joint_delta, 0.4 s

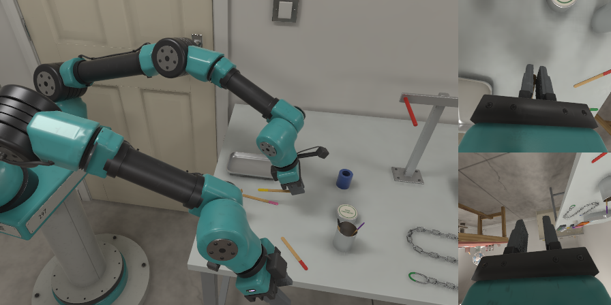R joints -1 51 70 -32 26 14, 879 -293 170, 58 6 -81, -8 100 1, 30. L joints -7 67 48 145 -48 33, 865 82 72, 39 8 -92, 18 -98 -1, 9. Camera 885 -642 807, -22 72 -65, 96 30 0

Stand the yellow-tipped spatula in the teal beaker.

R500500500500500500500 L426382661235583783491
